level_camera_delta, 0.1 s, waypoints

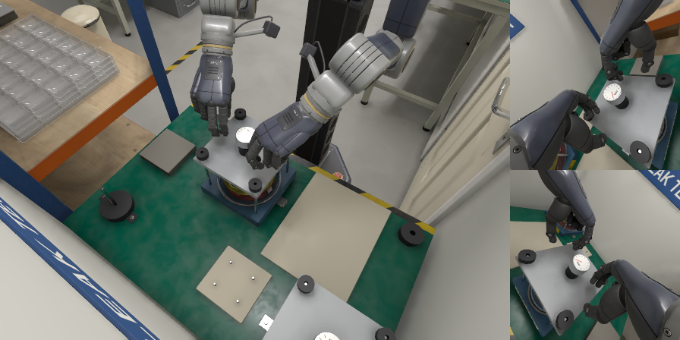R -75 504 452, -1 100 -7, -16 -7 -98, 39, tips 15 20 124, 24 73 125, 7 74 125, -10 40 66, -21 39 60. L 26 505 357, -7 100 -3, 93 8 35, 40, tips 15 -19 125, 24 -74 125, 7 -74 125, -10 -40 66, -22 -39 59. Base. Camera 691, -1 84 54, 100 2 0

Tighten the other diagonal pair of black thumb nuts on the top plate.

R495501494500490500501t500500500i500500500m500500500r500500500l501500499 L504501507500490500499t500501500i500499500m500501500r500500500l500500500 B500500500
